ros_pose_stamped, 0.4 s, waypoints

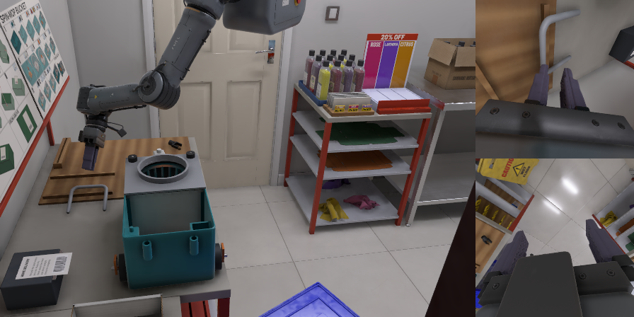R 502 -329 330, 0 0 -100, 0 -100 0, 94. L 376 487 98, -20 58 -79, -40 68 61, 22. Base. Camera -611 1302 795, 41 -78 -48, -87 -48 4
right_pose: {position: {x: 0.5016, y: -0.3290, z: 0.3295}, orientation: {x: 1.000, y: -0.001, z: 0.000, w: 0.001}}
right_gripper: {position: 0.0940}
left_pose: {position: {x: 0.3758, y: 0.4870, z: 0.0985}, orientation: {x: 0.230, y: -0.917, z: -0.324, w: 0.028}}
left_gripper: {position: 0.0221}
base: {forward: 0.0000, left: 0.0000, turn_left: 0.000}

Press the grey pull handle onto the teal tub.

right_pose: {position: {x: 0.5016, y: -0.3289, z: 0.3295}, orientation: {x: 1.000, y: -0.001, z: 0.000, w: 0.000}}
left_pose: {position: {x: 0.3888, y: 0.4744, z: 0.0749}, orientation: {x: 0.309, y: -0.871, z: -0.361, w: 0.126}}
